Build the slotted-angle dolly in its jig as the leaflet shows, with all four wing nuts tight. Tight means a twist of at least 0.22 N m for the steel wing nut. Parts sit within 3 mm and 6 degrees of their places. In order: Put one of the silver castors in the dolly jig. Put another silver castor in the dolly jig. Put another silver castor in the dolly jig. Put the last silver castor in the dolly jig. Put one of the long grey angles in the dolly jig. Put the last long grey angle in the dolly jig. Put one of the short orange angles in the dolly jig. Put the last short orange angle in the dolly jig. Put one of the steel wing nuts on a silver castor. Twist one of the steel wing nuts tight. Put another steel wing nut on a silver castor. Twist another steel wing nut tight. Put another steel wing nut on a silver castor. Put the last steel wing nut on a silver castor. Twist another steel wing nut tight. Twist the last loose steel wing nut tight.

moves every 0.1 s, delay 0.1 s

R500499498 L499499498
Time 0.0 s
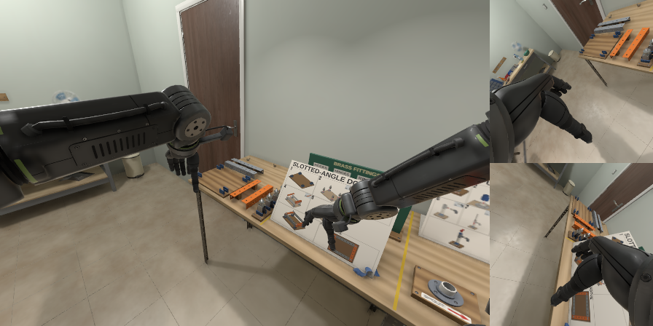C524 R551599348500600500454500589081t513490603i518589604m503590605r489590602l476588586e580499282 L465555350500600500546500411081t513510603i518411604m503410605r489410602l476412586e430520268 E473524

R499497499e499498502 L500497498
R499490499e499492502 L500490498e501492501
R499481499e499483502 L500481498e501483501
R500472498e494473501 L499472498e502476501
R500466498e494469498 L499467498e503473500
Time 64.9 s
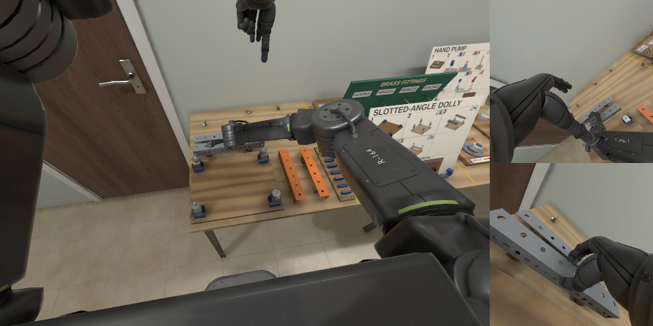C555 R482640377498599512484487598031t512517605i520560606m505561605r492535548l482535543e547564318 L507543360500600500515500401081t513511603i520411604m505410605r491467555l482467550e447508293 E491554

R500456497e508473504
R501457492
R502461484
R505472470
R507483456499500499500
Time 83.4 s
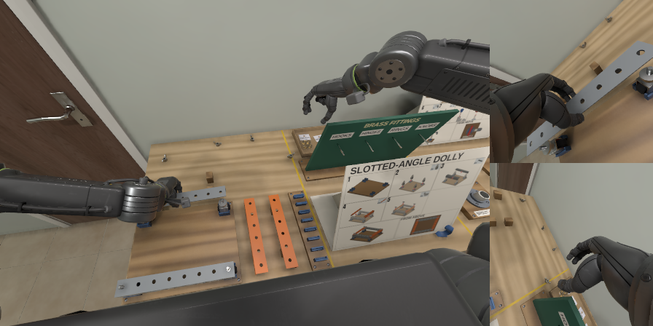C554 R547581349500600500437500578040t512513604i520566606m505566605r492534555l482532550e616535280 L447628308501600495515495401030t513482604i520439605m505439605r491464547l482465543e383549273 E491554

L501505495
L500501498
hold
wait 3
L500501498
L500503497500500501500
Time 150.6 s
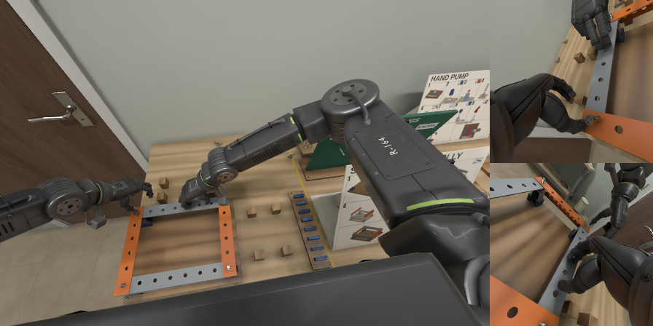C554 R462635308500600500401500485041t512512604i520567605m505565605r492534555l482532550e550556321 L418633310500600500441500419046t510493604i520435605m506434606r491467555l482467550e370553237 E491554

Ri500498501 Lt502478498
Lt503478497
Rt501500501 Lt503477497
Lt503477497
Lt504476496
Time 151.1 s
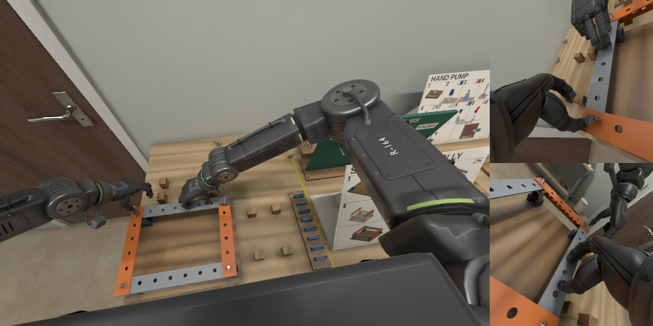C554 R462635308499600500401499485042t512512604i520566605m506567605r492534555l482532550e550556321 L418633310500600500441500419044t510491605i520435605m506434606r491467555l482467550e370553237 E491554

R503499500t501505500i500497500m500498500r500500499 L502499501t504476496
R504488500t501510499i500495499m500495499r500500498l500500499 L499498499t504476496
R508478504500501500500t501508499i500496499m500496499 L498490498t504476495
R514471509500503500500t500501500i500501500m500499500r500500499 L500478498t504478495
R520477512501508499500t499493501i500505501m500503501r500500501l500500501 L505472497501505500500
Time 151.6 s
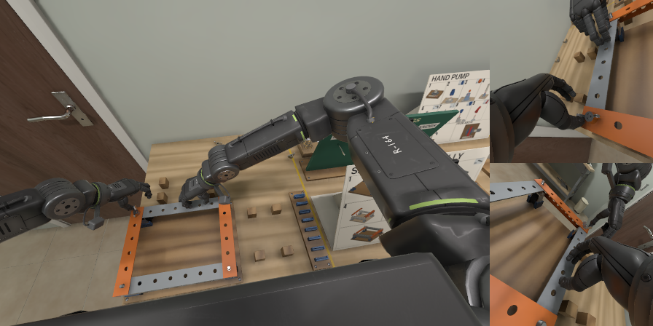C554 R463632308500600500401500486031t513519604i520562605m506564605r492534554l482532549e552554321 L417633309500600500441500419037t512484604i520435605m506434606r491467555l482467550e370553235 E491554

R525487515502514499500t499492501r500500502 L510472495500510500500t505486496
R529496518503520498500i500503500 L512481492500516500500t500510502
R532501523504522498500 L513488492500520500500t498518504
R535503526504523498500e535509493 L514493491500523500500t497518504
R538504528504523498500e533508492 L515494492500524500500t498511502
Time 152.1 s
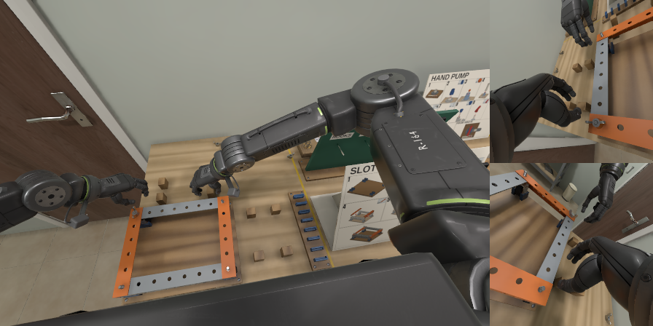C554 R472626315502600503400502506042t512512605i520567606m506567606r492534556l482532550e563552320 L419624307500600500429500430029t514476603i520435605m506434606r491467555l482467550e369552231 E491554

R539504528504524498500e533507491 L516494491499524500500e500497513
R540504527504523498500 L516494491499523500500e501498514
R539503528504523498500 L512495493499518500500t500501500e501498512
R539503528504523498500 Le500498508
R539504528504523498500 L503499498500504499500
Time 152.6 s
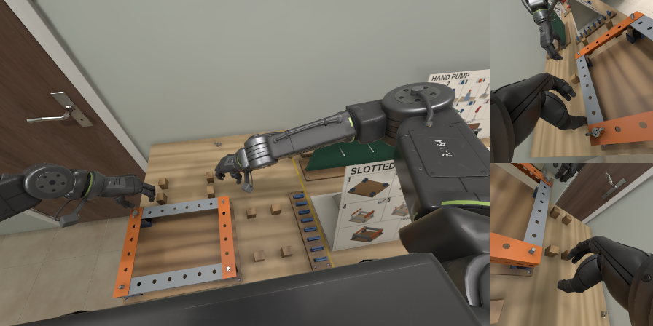C554 R488628328506600507408503540042t512512605i520567605m506567606r492534556l482532550e577555315 L425621304500600500410500457040t513486605i520435605m506434606r491467555l482467550e369551236 E491554

R539503528504523498500
R539503528504523498500
R539504528504524497500
R539504528504524497500
R538503528504523498500e511502493
